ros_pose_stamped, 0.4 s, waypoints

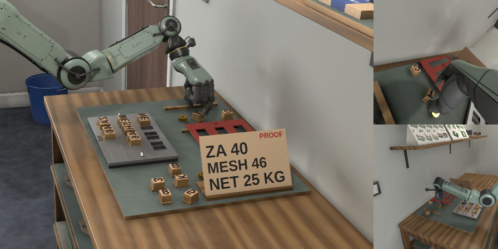R 757 -97 62, 1 -3 -100, 26 -97 3, 30, tips 20 22 149, 19 90 150, 8 52 89, -13 48 80. Base. Camera -223 -1646 819, 47 78 -41, 87 -50 5
pose: {position: {x: 0.7567, y: -0.0974, z: 0.0622}, orientation: {x: 0.991, y: 0.131, z: 0.003, w: 0.015}}
gripper: {position: 0.0298}
thumb: {thumb_x: 0.0196, thumb_y: 0.0222, thumb_z: 0.1487}
index: {index_x: 0.0194, index_y: 0.0901, index_z: 0.1502}
middle: {middle_x: 0.0082, middle_y: 0.0520, middle_z: 0.0894}
ring: {ring_x: -0.0135, ring_y: 0.0485, ring_z: 0.0796}
base: {forward: 0.0000, left: 0.0000, turn_left: 0.000}

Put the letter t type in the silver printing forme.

pose: {position: {x: 0.7581, y: -0.0975, z: 0.0430}, orientation: {x: 0.991, y: 0.131, z: 0.002, w: 0.014}}
gripper: {position: 0.0136}
thumb: {thumb_x: 0.0196, thumb_y: 0.0332, thumb_z: 0.1487}
index: {index_x: 0.0206, index_y: 0.0801, index_z: 0.1503}
middle: {middle_x: 0.0081, middle_y: 0.0516, middle_z: 0.0891}
ring: {ring_x: -0.0135, ring_y: 0.0485, ring_z: 0.0797}
